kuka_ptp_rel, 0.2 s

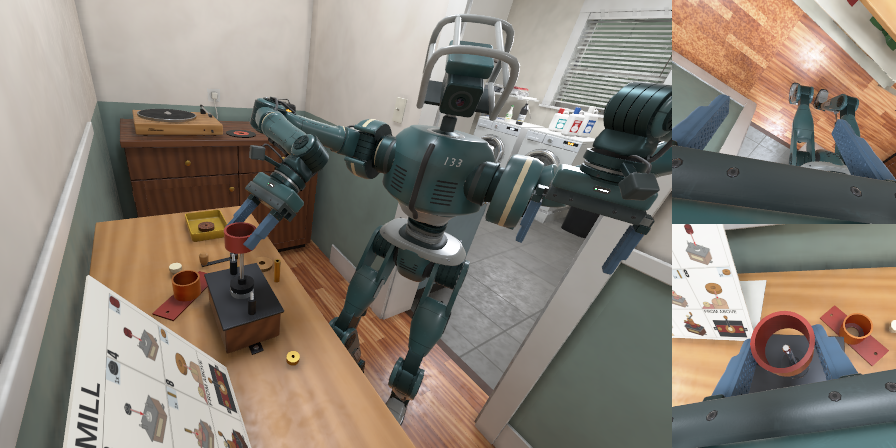R joints 108 40 -101 108 -124 77 82, 582 -178 216, 73 -13 -67, -17 -99 1, 58. L joints -11 127 34 108 131 -95 35, 357 312 316, 0 0 -100, 0 -100 0, 110. Torso joints 371. Base. Camera 912 220 529, -76 -45 -47, -56 82 13

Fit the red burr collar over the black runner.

R: PTP_REL {A1 -4.01, A2 0.21, A3 -1.70, A4 0.98, A5 -4.97, A6 -1.64, A7 3.11}
R: GRIP(48.2)
